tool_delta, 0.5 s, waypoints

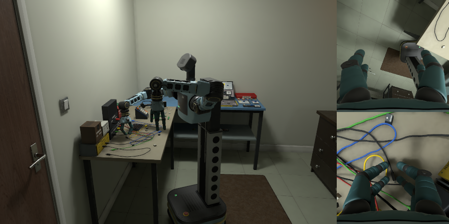R -335 745 1736, 9 97 -21, -91 0 -41, 15, tips 19 -16 131, 19 15 131, -19 16 131, -19 -16 131. L -64 467 1211, 0 100 0, -30 0 95, 112, tips 19 66 131, 19 -66 131, -19 -66 131, -19 66 131. Base. Camera 1600, 0 31 95, 100 1 0

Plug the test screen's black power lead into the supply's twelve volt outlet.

R491500534499501501489t500506500i500495500m500494500r500505500 L500500500500500500500 B500499500
